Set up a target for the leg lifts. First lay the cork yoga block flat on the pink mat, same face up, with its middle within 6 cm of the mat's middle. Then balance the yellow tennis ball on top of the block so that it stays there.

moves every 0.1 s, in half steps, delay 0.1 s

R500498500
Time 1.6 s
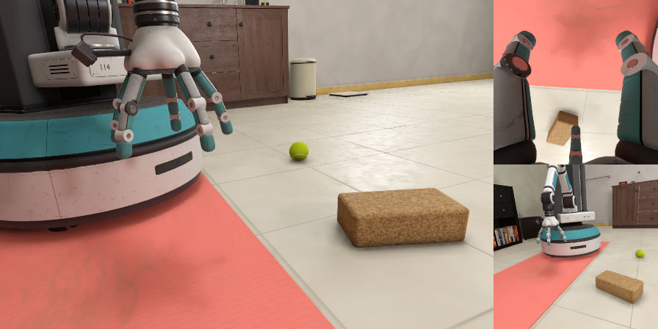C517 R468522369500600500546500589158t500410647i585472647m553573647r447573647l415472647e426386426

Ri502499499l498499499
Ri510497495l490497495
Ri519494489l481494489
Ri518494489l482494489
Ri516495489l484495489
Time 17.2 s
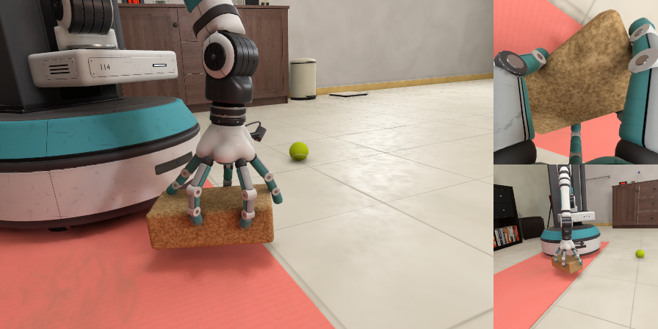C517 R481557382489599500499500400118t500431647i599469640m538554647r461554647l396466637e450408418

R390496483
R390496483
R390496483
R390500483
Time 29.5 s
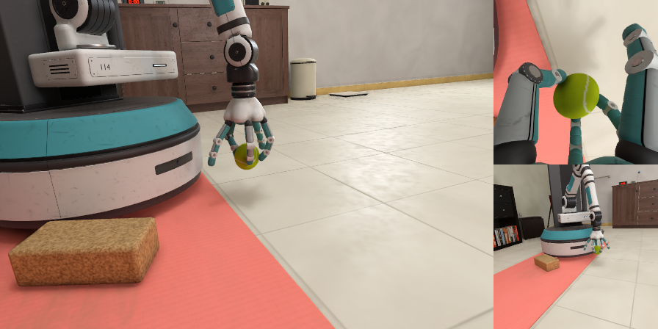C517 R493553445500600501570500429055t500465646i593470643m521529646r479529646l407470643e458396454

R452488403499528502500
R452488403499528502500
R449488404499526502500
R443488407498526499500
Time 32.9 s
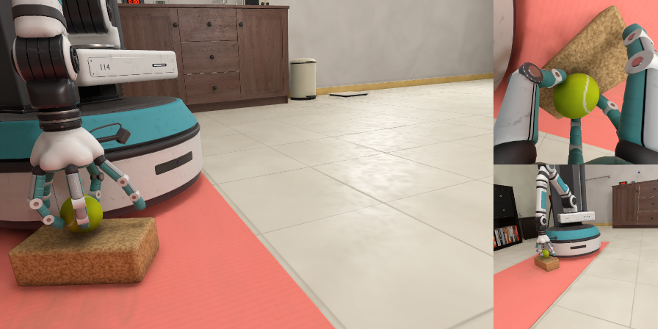C517 R423556376499600500491500400055t500465646i593470643m521529646r479529647l407470643e414396407

Rr499500500
Rt500499500m501501500r499501500
Rt500499500m501501500
Rt500497500m502502500r498503500
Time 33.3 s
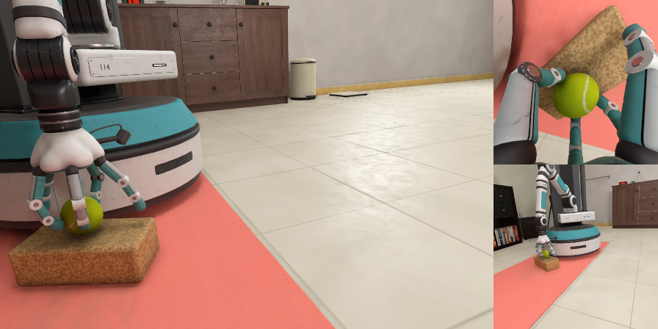C517 R423556376499600500491500400058t500463646i593470643m522530646r478530647l407470643e414397406

Rt500493500i507498496m504505500r496505500l493498496
Rt500491500i513496492m506508500r495508500l489496493
Rt500490500i515495490m506508500r494509500l488496492
Ri512496491m504506500l490497493
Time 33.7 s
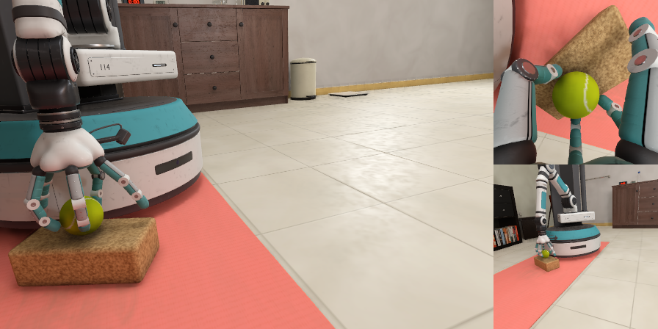C517 R423556375499600500491500400074t500454647i602467638m527536647r474536647l400467638e414396407

Ri508497494l493498495
Rl494498496
Ri502499498l495499496
Ri501500499l497499497
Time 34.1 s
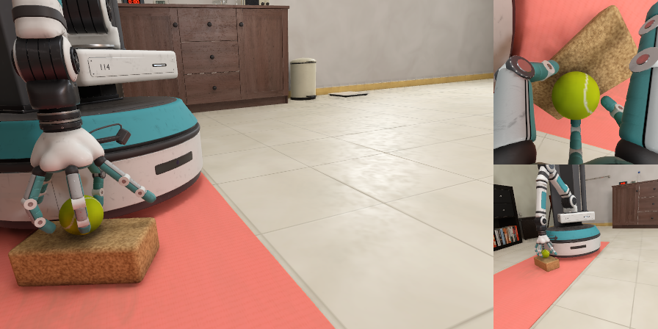C517 R423556376499600500491500400085t500450647i611464631m530540647r470541647l390464631e414396407

Ri502499498
Ri503499497l496499496
Rl496499496
Ri501500499
R500496500t500498500i501500499m501502500r499501500
R500488500t500495500i502500498m503504500r497504500
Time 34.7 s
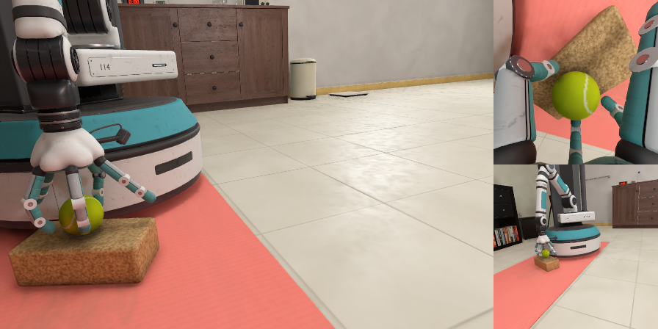C517 R423556376499600500491500400085t500450647i612464630m530541647r470541647l391465632e414396407

R500478500t500492500m505507500r495507500
R500460500t500490500m506509500r494509500
R499442502t500489500i503499497m507509500r493509500
R499424502t500489500m507509500r493509500
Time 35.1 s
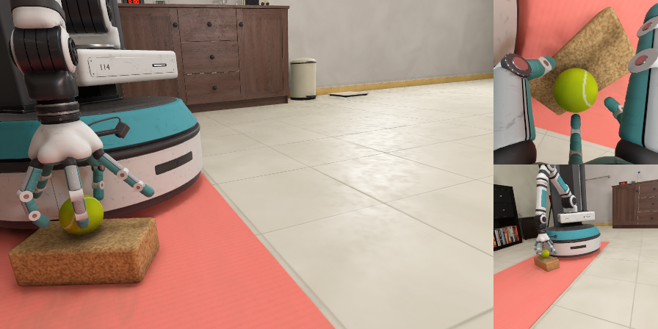C517 R423551375499600500491500400100t500442647i611464631m534547647r466547647l391465633e413393410

R498414499t500489500m507509500r493509500
R500418500
R500430500i502499498
R500450500
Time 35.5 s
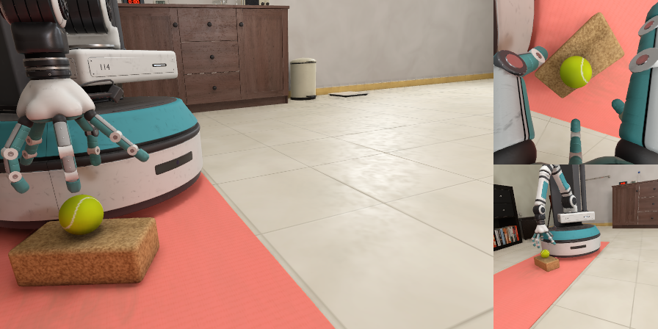C517 R423534375500600500491500400127t500428647i612464630m542557647r458558647l391465633e409383423

R500468500i501499499
R499486502
hold
hold
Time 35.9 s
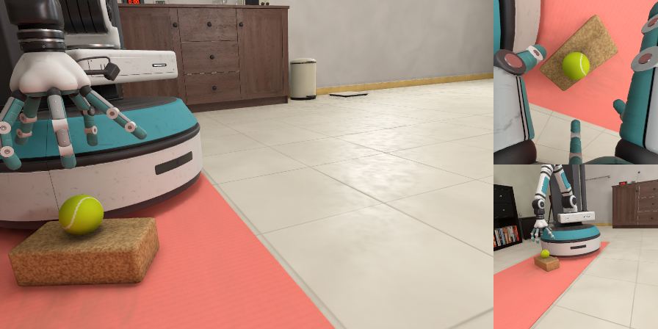C517 R423527375499600500491500400129t500427647i613463629m543559647r457559647l391465633e408379429

hold
hold
hold
hold
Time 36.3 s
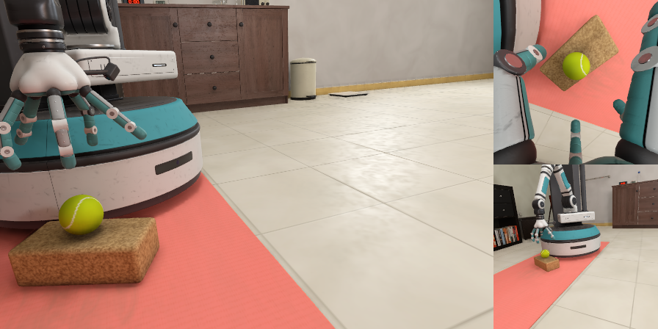C517 R422527376499600500491500400129t500427647i613463629m543559647r457559647l391465633e408379429

hold
hold
hold
hold
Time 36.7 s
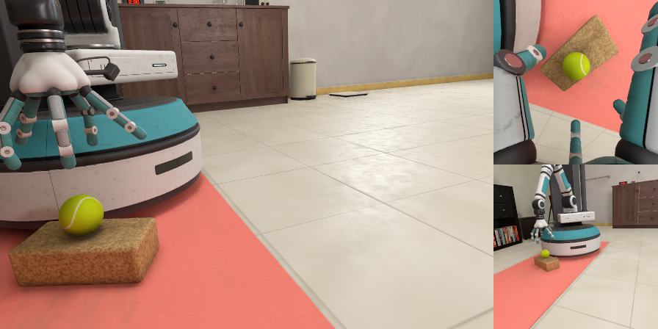C517 R422527376499600500491500400129t500427647i613463629m543559647r457559647l391465633e408379429

done
